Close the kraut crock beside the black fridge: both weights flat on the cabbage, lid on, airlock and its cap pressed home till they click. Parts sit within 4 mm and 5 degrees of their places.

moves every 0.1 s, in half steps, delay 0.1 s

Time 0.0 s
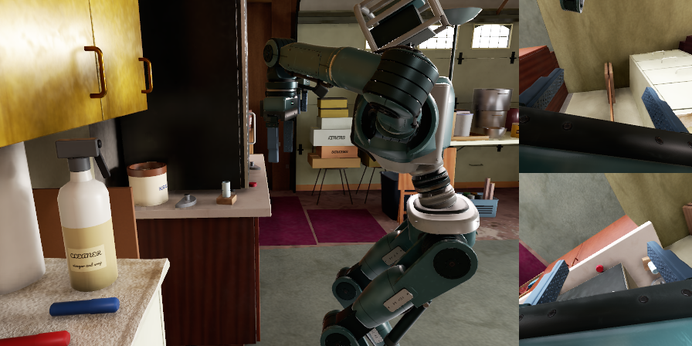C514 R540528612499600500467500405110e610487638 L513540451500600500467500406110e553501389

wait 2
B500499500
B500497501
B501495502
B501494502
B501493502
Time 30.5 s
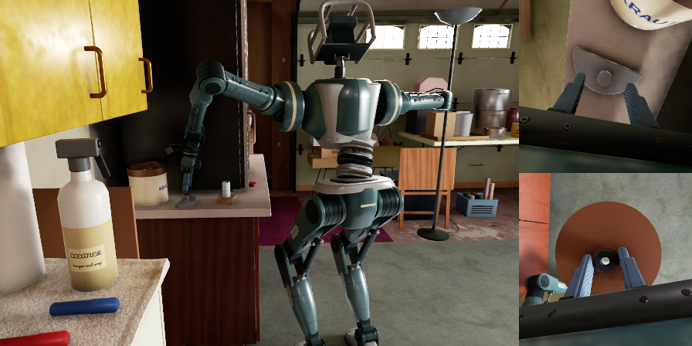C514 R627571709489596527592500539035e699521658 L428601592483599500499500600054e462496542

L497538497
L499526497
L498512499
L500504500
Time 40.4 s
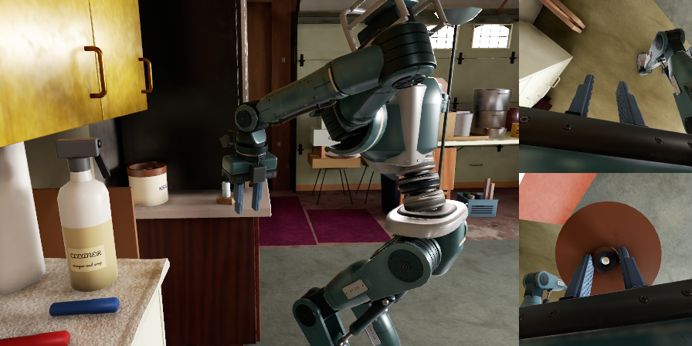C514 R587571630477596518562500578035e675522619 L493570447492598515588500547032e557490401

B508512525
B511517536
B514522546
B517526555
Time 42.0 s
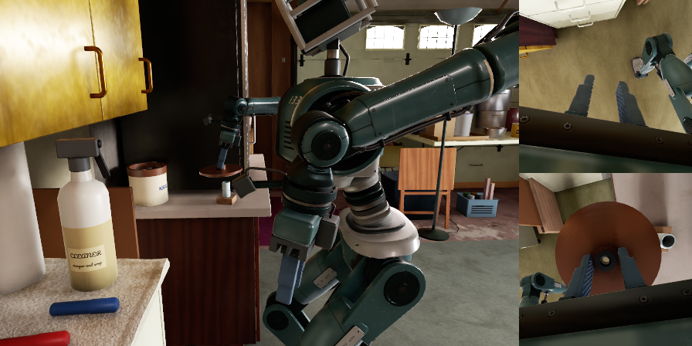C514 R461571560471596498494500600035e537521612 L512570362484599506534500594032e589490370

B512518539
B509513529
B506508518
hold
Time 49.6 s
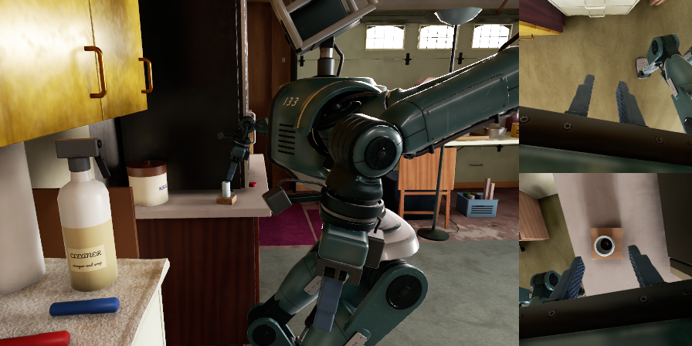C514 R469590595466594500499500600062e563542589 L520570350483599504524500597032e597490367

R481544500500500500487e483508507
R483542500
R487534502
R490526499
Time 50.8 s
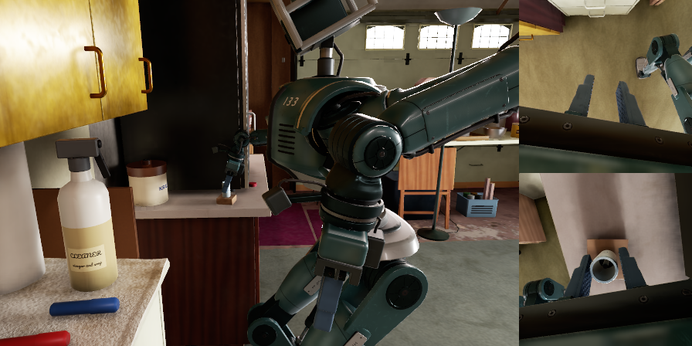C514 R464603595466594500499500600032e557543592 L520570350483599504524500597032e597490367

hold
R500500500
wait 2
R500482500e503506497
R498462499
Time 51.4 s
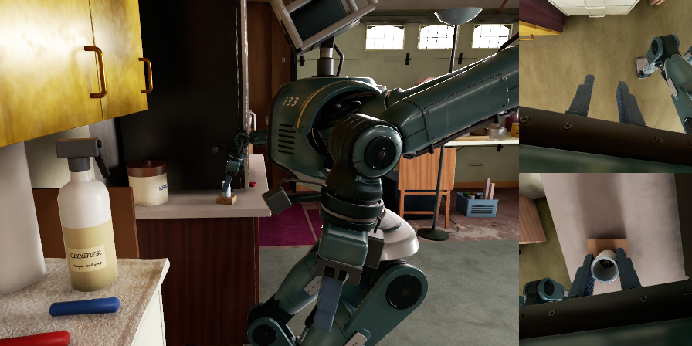C514 R464603595466594500499500600029e557543592 L520570350483599504524500597032e597490367

R487446500
R471442503500504500500
R446440504501510498500e444484527
R424440505501514498500e418478533
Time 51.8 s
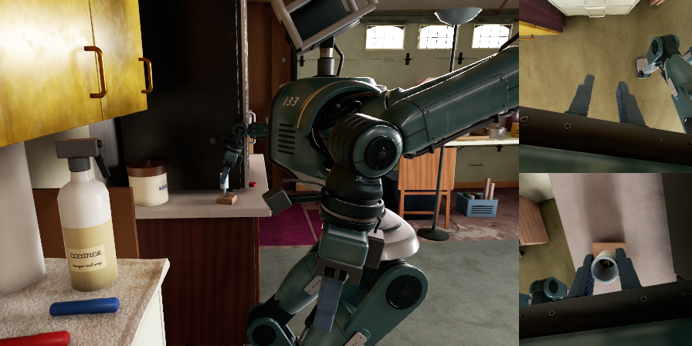C514 R461592595466594500500500600029e555541593 L520570350483599504524500597032e597490367

R411438505501516498500e404466532
R409436506500518500500e404458525
R407436505500520500500e402450518
R407438505500522500500
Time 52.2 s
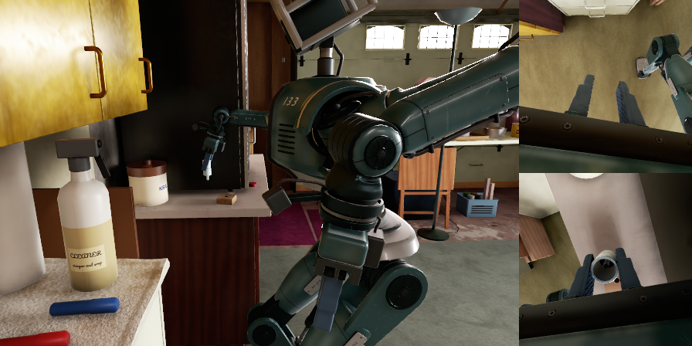C514 R443579596467594504512500599029e536535600 L520570350483599504524500597032e597490367

R405442504500522500500
R404444506502522501500
R402448508502522501500
R399454509502522501500
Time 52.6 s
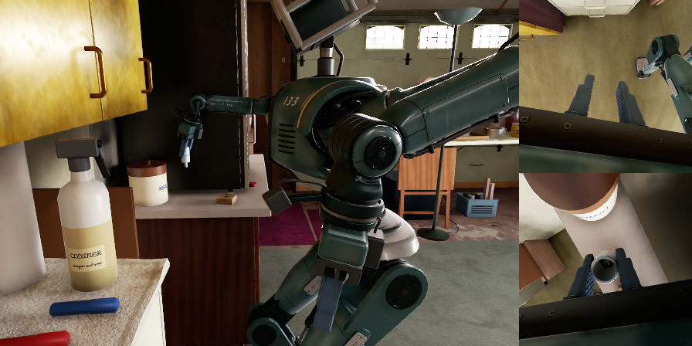C514 R423566598469595509528500596029e514522600 L520570350483599504524500597032e597490367

R397462510501520503500
R396470512501518503500e401448450
R401484516501516503500e404462442
R412492515501512503500
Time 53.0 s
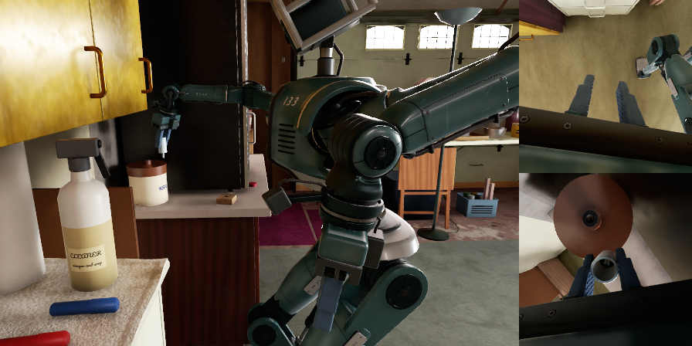C514 R401558600470595514543500591029e492510592 L520570350483599504524500597032e597490367

R436502513502508501500
R458504511502504501500
R481502506501502503500
R495502502
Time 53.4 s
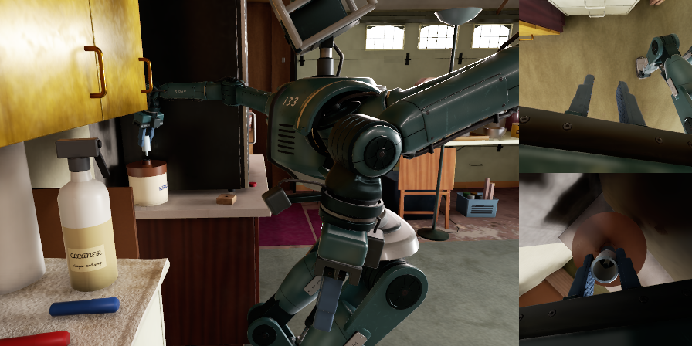C514 R386557602471594517549500587029e476508581 L520570350483599504524500597032e597490367

hold
hold
R500500500
hold
R500504500
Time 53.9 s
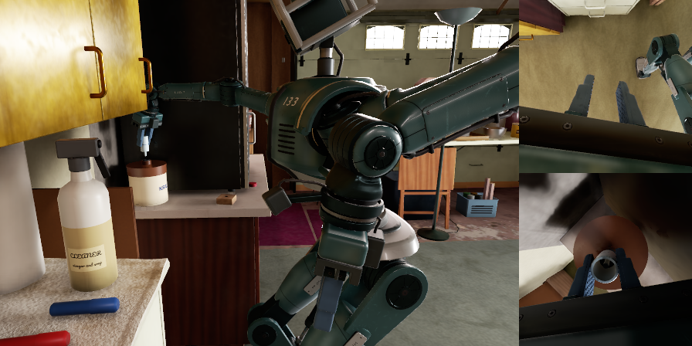C514 R385557602470594517549500587029e476508581 L520570350483599504524500597032e597490367

R500514500
R502520501
R502522501
R500522500
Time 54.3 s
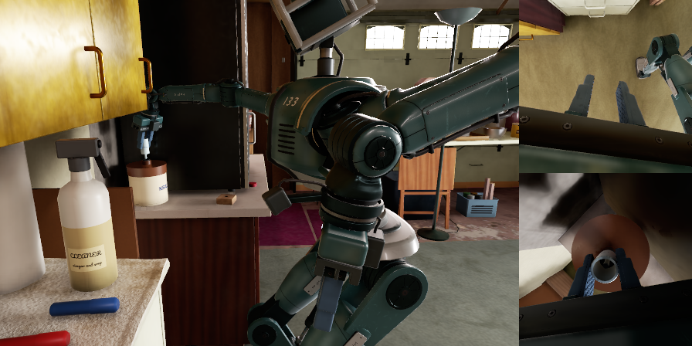C514 R385560602470594517549500587029e476509581 L520570350483599504524500597032e597490367

R500524500
R500524500
R500526500
R501526498
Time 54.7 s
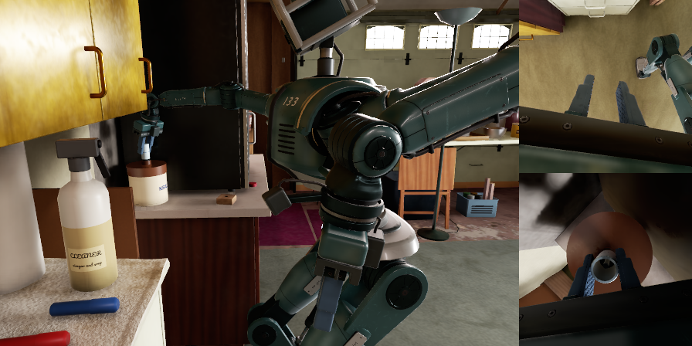C514 R385565602470594517549500587029e476511582 L520570350483599504524500597032e597490367

R501532498
R502544501
R501552503
R501558503
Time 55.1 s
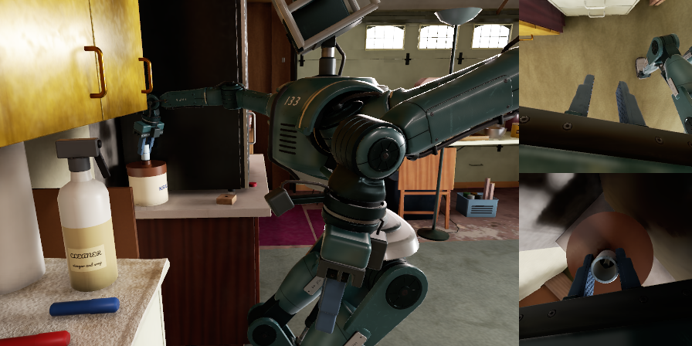C514 R385565602468593518549500587029e476511582 L520571350483598504524500597032e597490367

hold
hold
R499546502
R499534502
R499522502
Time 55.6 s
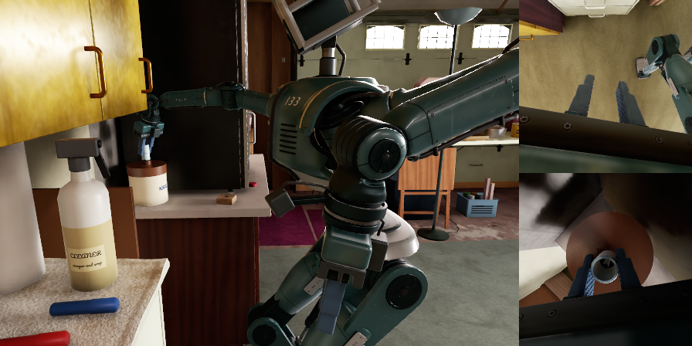C514 R385565602469594517549500587029e476512582 L521571350483598505524500597032e597490367

R499508502
R499498502
R499490502
hold
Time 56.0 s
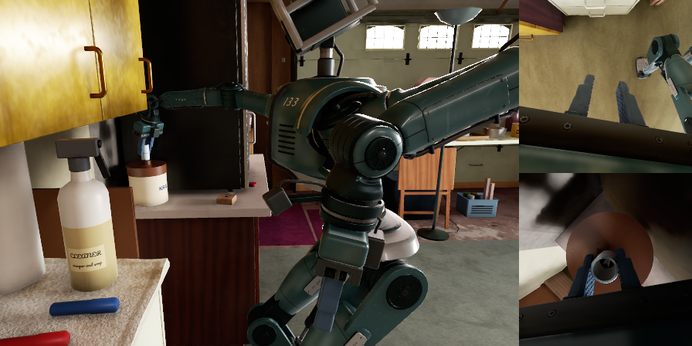C514 R385565602469594517549500587029e476511582 L520570350483599504524500597032e597490367

R499490497
hold
hold
hold
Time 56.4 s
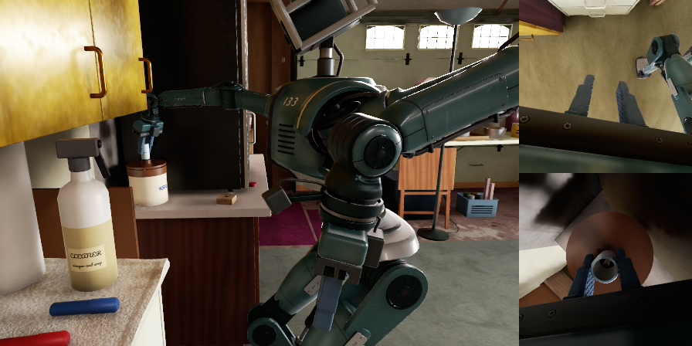C514 R385564602470594517549500587029e476511581 L520570350483599504524500597032e597490367

R500502500
R500506500500500500520
hold
R503500499
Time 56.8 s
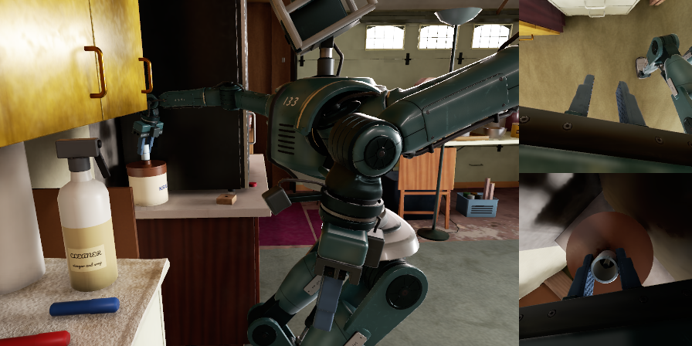C514 R385565602470594517549500587034e476511581 L520570350483599504524500597032e597490367

hold
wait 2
R500500500
R505484498
R513464494500500500521
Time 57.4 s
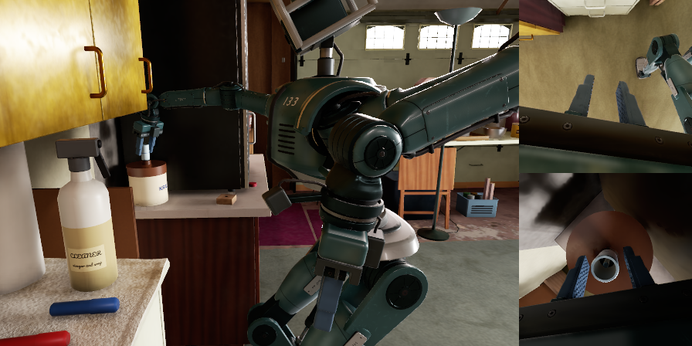C514 R385565602470594517549500587049e476511582 L520570350483599504524500597032e597490367

R529446491
R544440490499498502500
R572468494499494502500e579494552
R598504494501492504500
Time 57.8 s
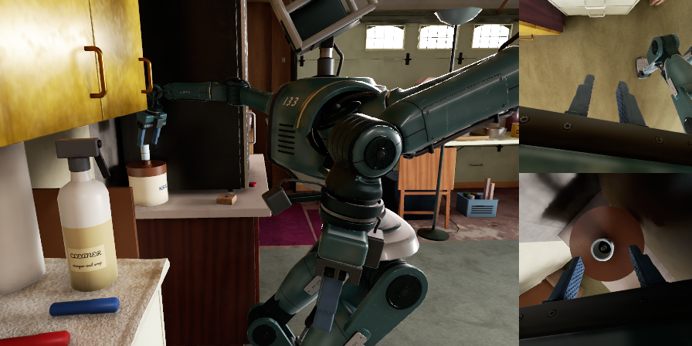C514 R391555600469594517548500587069e483508586 L520570350483599504524500597032e597490367

R606526493501490504500
R607528491500488506500
R606530489498486506500
R608530490497482508500
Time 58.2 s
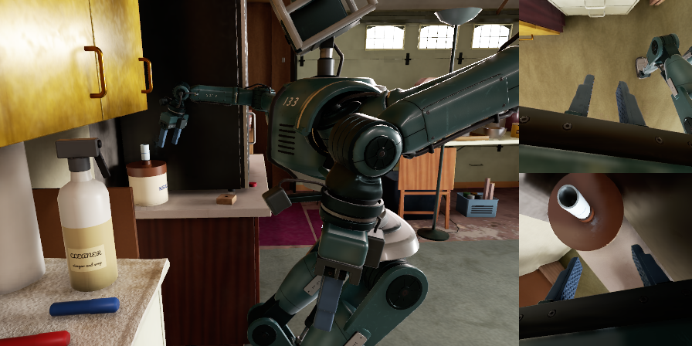C514 R413557599464592515542501591070e506516599 L520570350483599504524500597032e597490367

R606530489499478508500
R606530489499476508500e613586492
R607532487497470509500
R605532484496464511500
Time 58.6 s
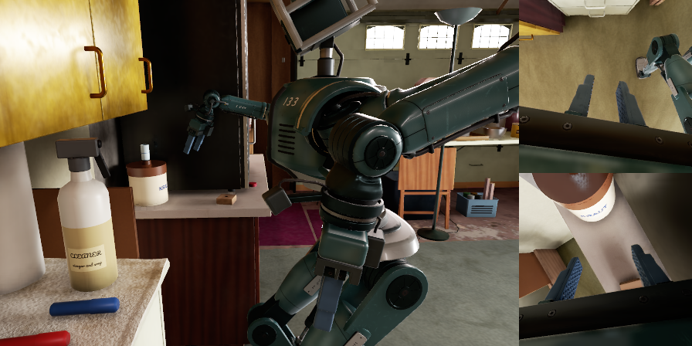C514 R435564596457590509528504596070e531534600 L520570350483599504524500597032e597490367

R605530484496458511500e614572449
R607528485493452513500e605568438
R607528485491446514500e597558430
R608528488491440514500e582546431
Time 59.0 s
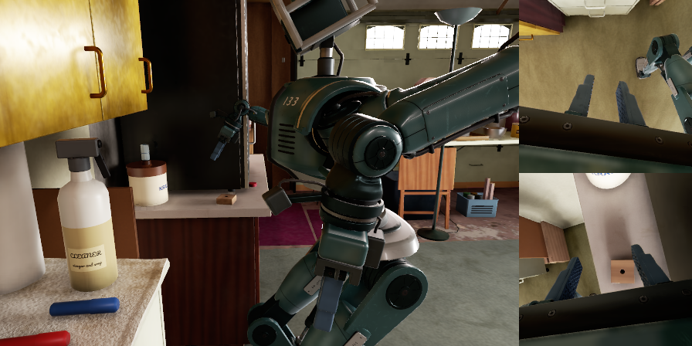C514 R455569593449586494502508600070e556551590 L520570350483599504524500597032e597490367

R608528494490436516500e565534438
R608528500488436517500e562492458
R606530512488440515500e567430486
R600530529490450516500e550414503
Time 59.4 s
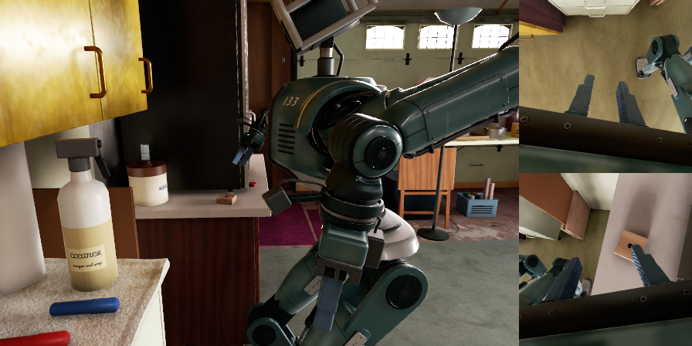C514 R481576591449577461453512587070e572556577 L520570350483599504524500597032e597490367

R584532551491466514500e523428512
R566536570494482511500e501444522
R544538590500504506500e488470523
R520540605506524502500e481498517
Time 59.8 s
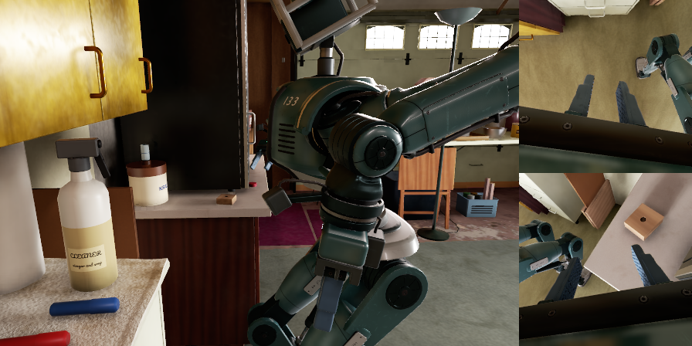C514 R500583601454569444430511571070e578541579 L520570350483599504524500597032e597490367

R498540612509544499500e481512512
R484538615512558496500e485514507
R476536615513564494500e484512509
R471534613513566492500e481510512
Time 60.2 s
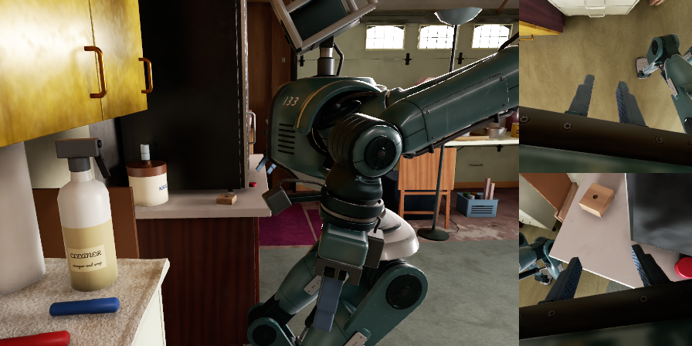C514 R501591624441572463453507588070e574542582 L520570350483599504524500597032e597490367

R467532605511556493500
R467526592510542495500
R473520569508528496500
R480512544504518499500
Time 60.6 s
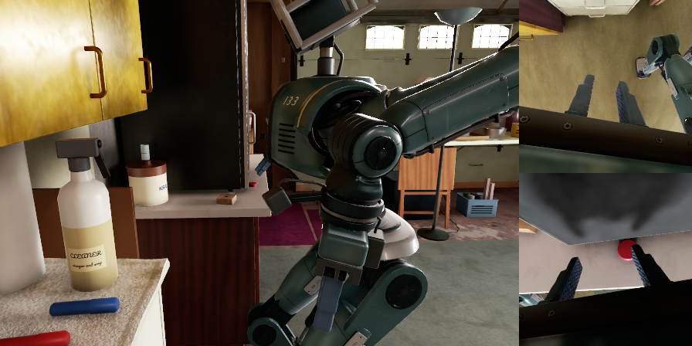C514 R496598646436576493491502600070e568543586 L520570350483599504524500597032e597490367

R488504523
hold
hold
hold
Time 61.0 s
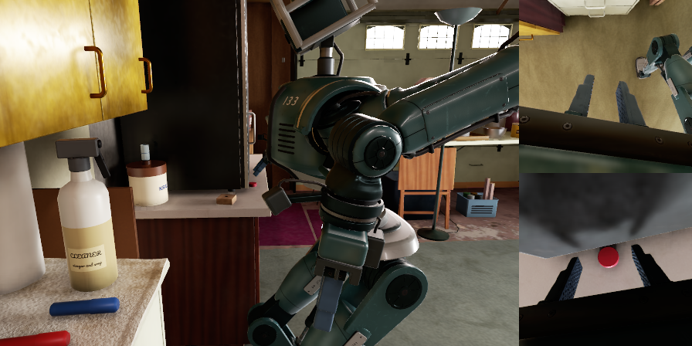C514 R493600652436576499499500600070e564543588 L520570350483599504524500597032e597490367

R500500500
R500502500
R494516500
R487534500500500500486
R483542500
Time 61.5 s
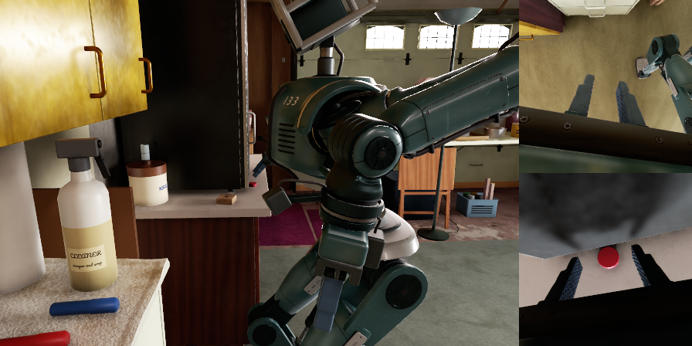C514 R492602652435576499499500600069e564544588 L520570350483599504524500597032e597490367

R483542500
R485534499
R492526499
R496514501
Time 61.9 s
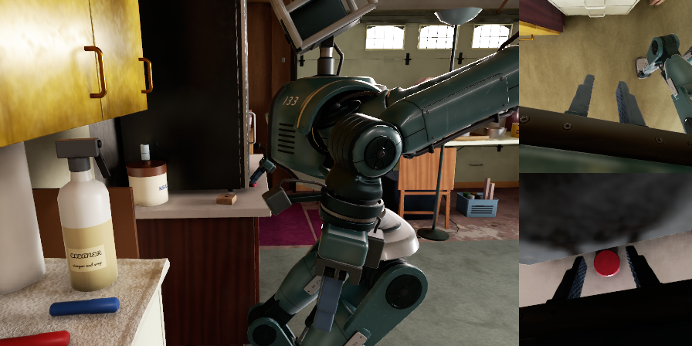C514 R489610652435576499498500600056e560548589 L520570350483599504524500597032e597490367

hold
hold
R501500498501500498460
R501500498501500498460
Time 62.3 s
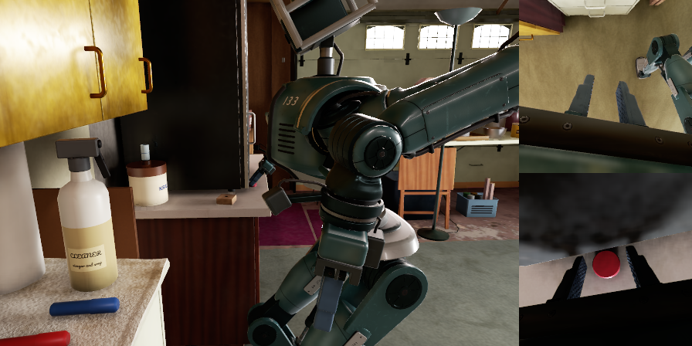C514 R488611652436576499499500600056e558549589 L520570350483599504524500597032e597490367

R500500500500500500460
R499500502500502500460
R500500500500500500462
hold
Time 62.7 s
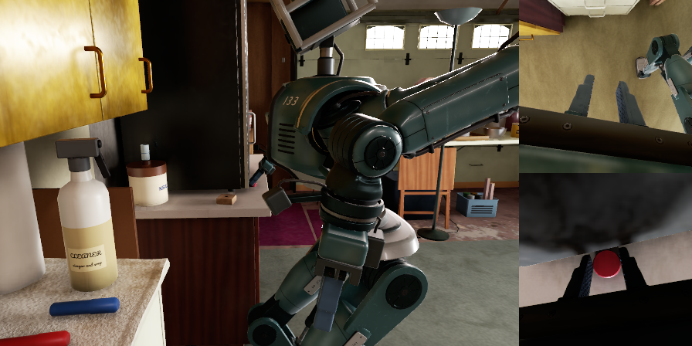C514 R488611652436577500499500600037e559549589 L520570350483599504524500597032e597490367

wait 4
R500502500
hold
hold
R515498501
R527492497
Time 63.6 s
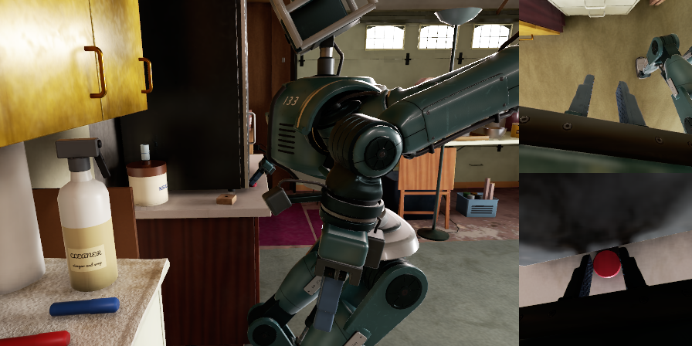C514 R489611652436577499498500600037e559549589 L520570350483599504524500597032e597490367

R534482476497488503500e528498487
R536474451494474504500e531500484
R539464427492460506500e536492483
R539456408489450507500e536486483
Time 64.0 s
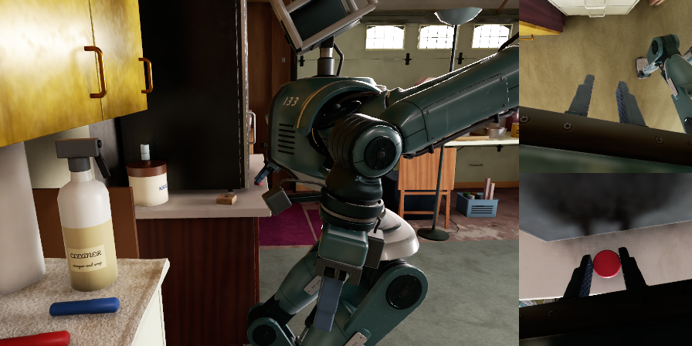C514 R496607645435575489486502599037e564548586 L520570350483599504524500597032e597490367

R534450398487448508500e536482481
R529448394487450506500e535484480
R521448393489454507500
R510446395490460505500
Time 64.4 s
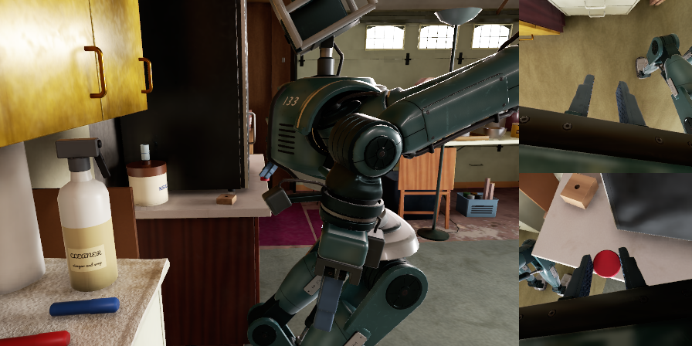C514 R503596623441571461451508587037e573545582 L520570350483599504524500597032e597490367

R496444399490470503500e532456488
R481442404493478502500e529428496
R461442412493488502500e518416502
R443444420496498501500e510436501
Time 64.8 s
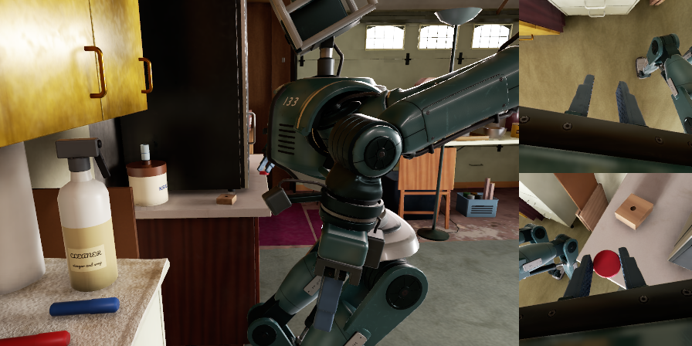C514 R501584602449567446434510575037e580535579 L520570350483599504524500597032e597490367

R427448436498510499500
R416450451501520498500
R406452465501528496500
R402456478502532494500
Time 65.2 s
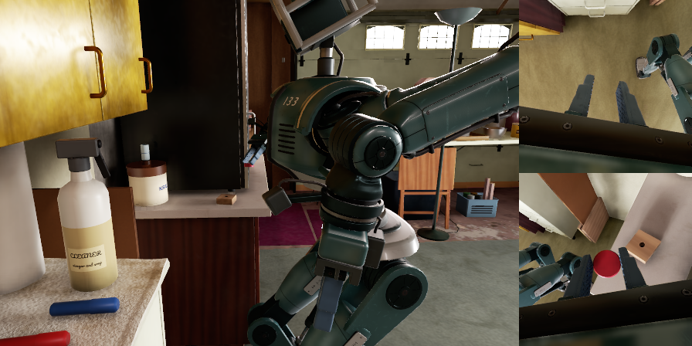C514 R485573590445568451442512580037e580524580 L520570350483599504524500597032e597490367

R397460491504538495500
R394462500506542494500e447448536
R393464509506544494500e433442538
R395466516506546494500e421436536
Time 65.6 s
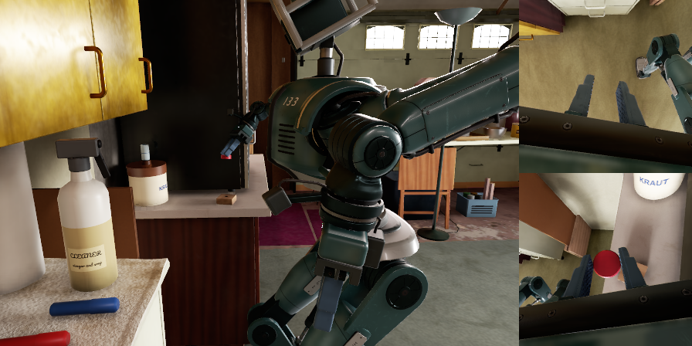C514 R465565588438571467463511592037e571514587 L520570350483599504524500597032e597490367

R395470522508546494500
R394470524508546496500
R391472525505544498500e397470527
R392472529505542498500e394504528
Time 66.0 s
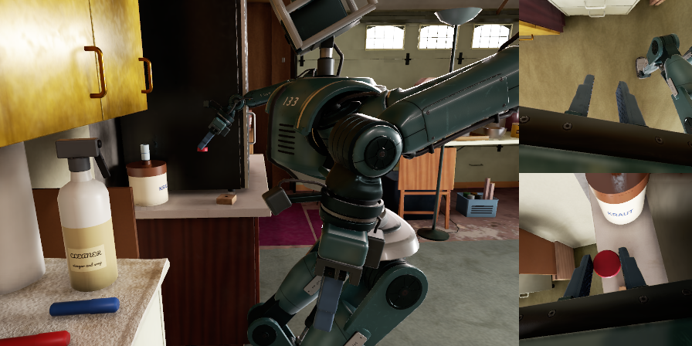C514 R440557592435576495500507600037e552500594 L520570350483599504524500597032e597490367

R393474532508540496500e393534528
R394476535508538496500
R394476535507534498500
R394478535506530500500
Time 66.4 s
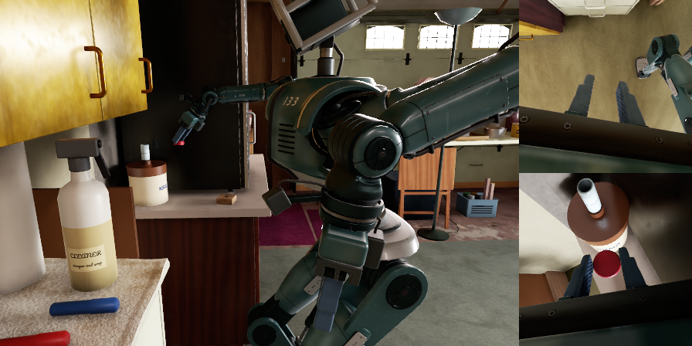C514 R417552598438577515528503596037e528507600 L520570350483599504524500597032e597490367

R393482532504528499500
R394488528504524499500
R402496518504518499500e380556449
R416500510504512499500
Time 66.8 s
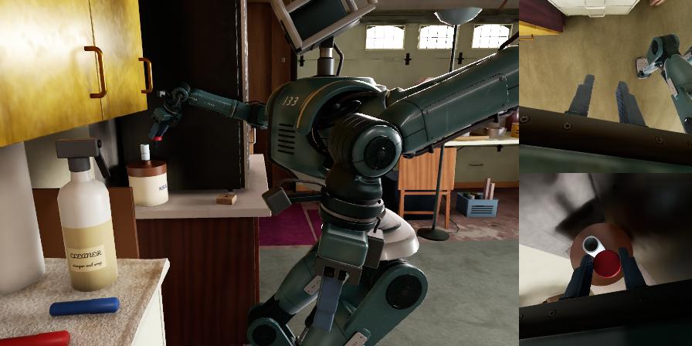C514 R394549604443577527545501590037e500531596 L520570350483599504524500597032e597490367

R437500505
R458504504503504499500
R480502503
hold
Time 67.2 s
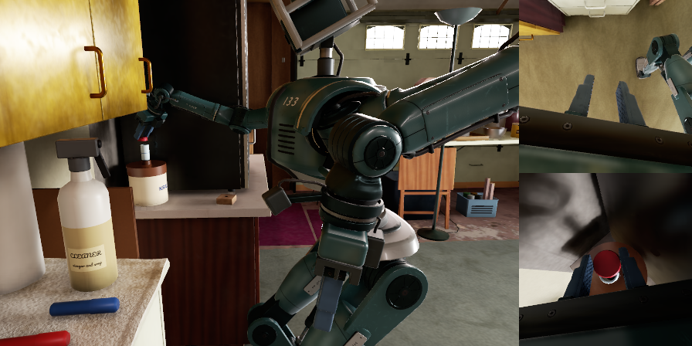C514 R382550605445577531549500587037e484534587 L520570350483599504524500597032e597490367

hold
R511508493
R517514487
R515516488
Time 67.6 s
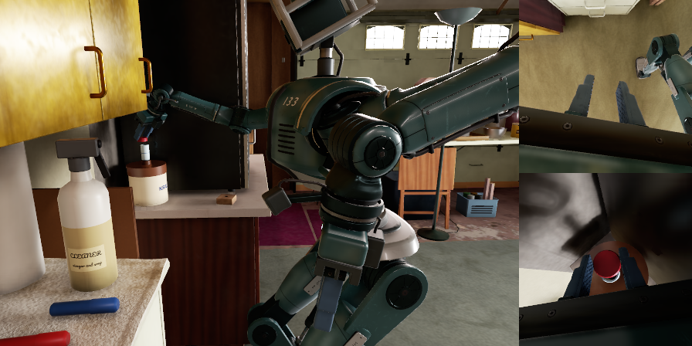C514 R383551604445577532549499587037e484534587 L520570350483599504524500597032e597490367

R506516494
R503520499
R502524501
R500524500
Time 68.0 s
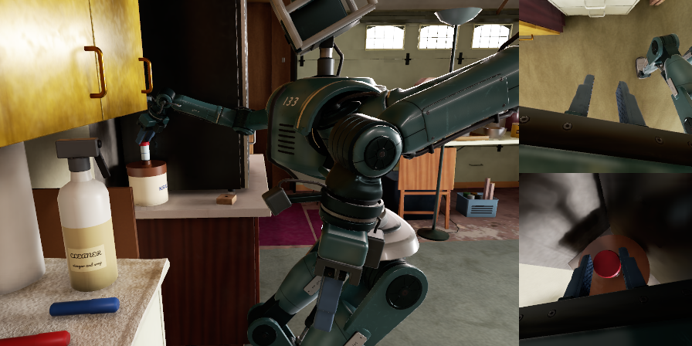C514 R385554603445577532549499587037e487535589 L520570350483599504524500597032e597490367

R498526499
R500534500
R500546500
R500554500
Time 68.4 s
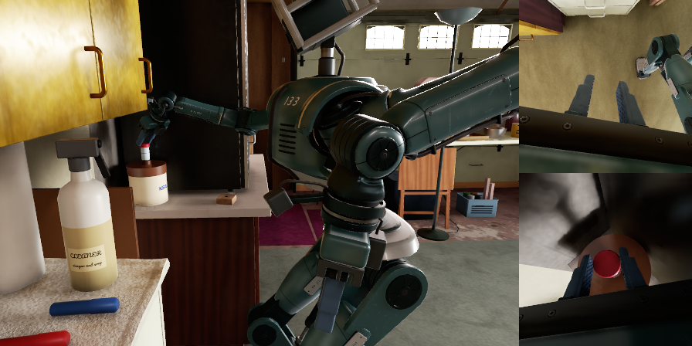C514 R385555603443575532549500587037e488536590 L520570350483598504524500597032e597490367

R498562499
R498564499
hold
hold
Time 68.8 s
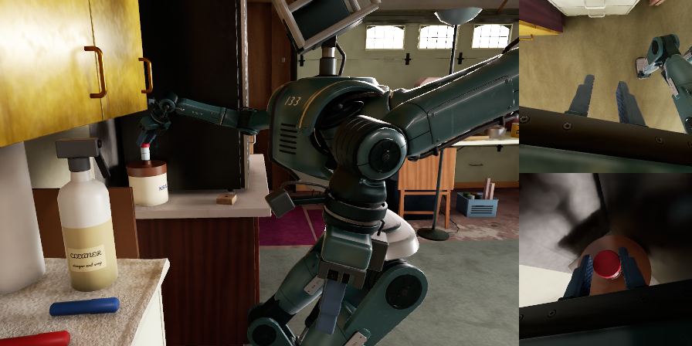C514 R385555603441573533549500587037e489536590 L521571350483598505524500597032e597490367

R497552501
R497542501
R498528499
R498514499
R498504499
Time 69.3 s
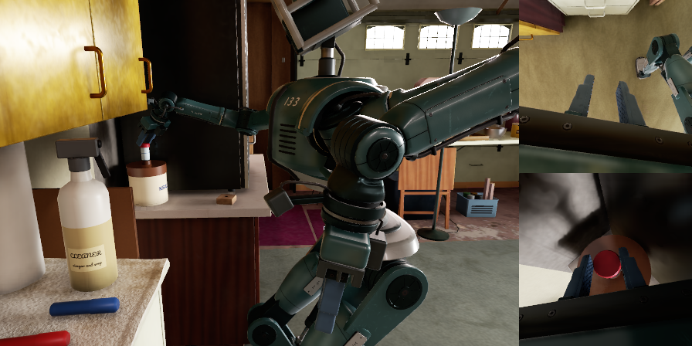C514 R385556603442574533549500587037e489536590 L520571350483598504524500597032e597490367

R498496499
R498492499
hold
hold
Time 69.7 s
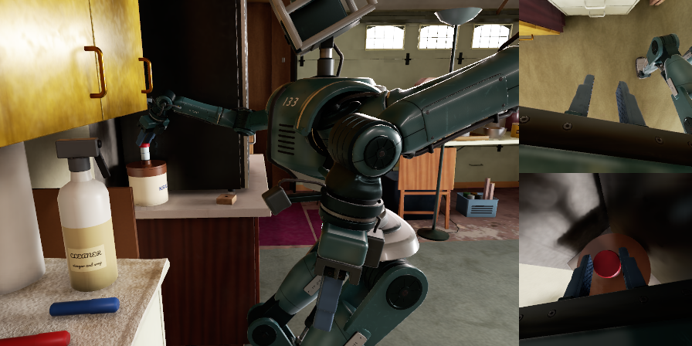C514 R385555603445577532549499587037e487536589 L520570350483599504524500597032e597490367

hold
R500500500
R500504500500500500519
R502506501
hold
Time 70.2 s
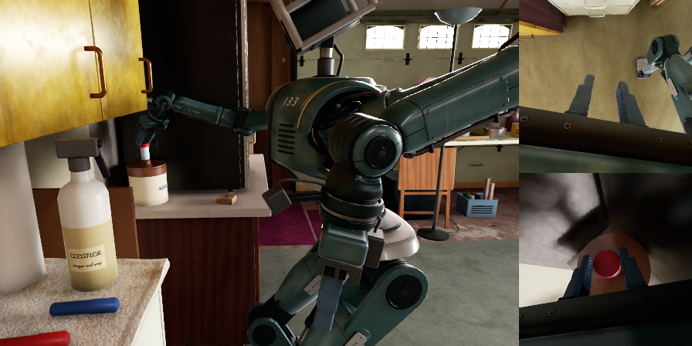C514 R385555603445577532549499587040e487536589 L520570350483599504524500597032e597490367

hold
R501498498
R503484497
R510468495
